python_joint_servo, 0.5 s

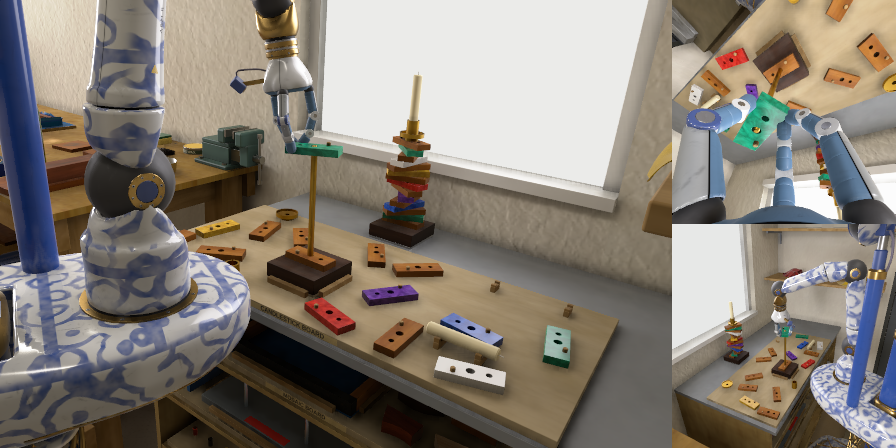R joints -12 2 24 111 -13 67 -8, 385 170 287, 14 -15 -98, 65 76 -3, 25, tips 0 -43 149, 7 6 147, -8 5 147. Torso joints 576. Base. Camera -49 -721 499, 48 80 -36, 87 -49 5
arm.servo_j([-0.202, 0.027, 0.427, 1.935, -0.234, 1.169, -0.146])
arm.gripper.move(0.025)
arm.move_thumb(0.000, -0.043, 0.149)
arm.move_index(0.007, 0.006, 0.147)
arm.move_middle(-0.008, 0.005, 0.147)
torso.move(0.576)
base.move(0.000, 0.000, 0.000)

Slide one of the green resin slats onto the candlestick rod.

arm.servo_j([-0.202, 0.032, 0.426, 1.923, -0.243, 1.181, -0.147])
arm.gripper.move(0.010)
arm.move_thumb(0.000, -0.024, 0.145)
arm.move_index(0.001, -0.008, 0.141)
arm.move_middle(-0.002, -0.009, 0.142)
